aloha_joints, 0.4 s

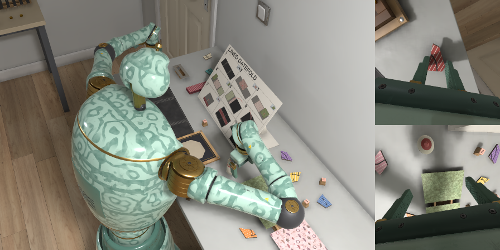R joints 88 64 -71 142 -140 118 -52, 390 -241 131, 20 0 -98, 98 -5 20, 110. L joints 81 62 -71 59 -131 103 -89, 543 557 32, 0 2 -100, 80 60 1, 33. Torso joints 244. Base. Camera -349 -769 1270, 45 53 -73, 77 -64 1
[1.417, 1.076, -1.245, 1.024, -2.293, 1.790, -1.561, 0.30, 1.539, 1.123, -1.247, 2.470, -2.441, 2.052, -0.908, 1.00, 0.244, 0.000, 0.000, 0.000]

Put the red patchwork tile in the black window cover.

[1.383, 1.252, -1.216, 1.509, -2.349, 1.695, -1.413, 0.27, 1.539, 1.122, -1.247, 2.469, -2.441, 2.052, -0.908, 1.00, 0.244, 0.000, 0.000, 0.000]
